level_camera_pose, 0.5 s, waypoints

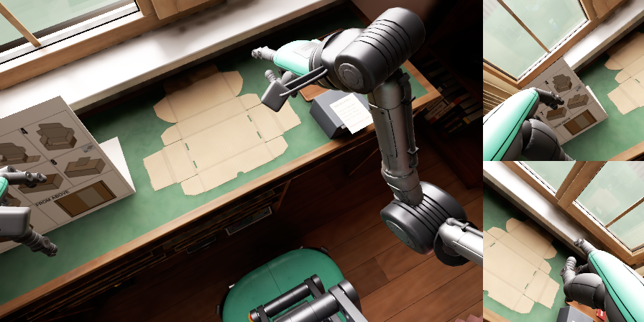R 62 401 277, 0 100 0, -45 0 89, 0, tips 32 83 87, 27 143 97, 5 42 107, -10 37 59, -21 38 54. L -323 387 71, 0 100 0, 45 0 -89, 96, tips 15 12 123, 23 -106 124, 6 -106 125, -10 -40 67, -21 -39 60. Base. Camera 1476, -4 93 36, 100 5 0
R515600319500600500455500589000t500500500i500500500m500500500r500500500l500500500 L419597268500600500545500411096t500500500i500500500m500500500r500500500l500500500 B500500500

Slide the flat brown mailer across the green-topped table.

R519616326509599490454513588000m500485477 L428612284494599492545495411082t500489501i500510501m500510500
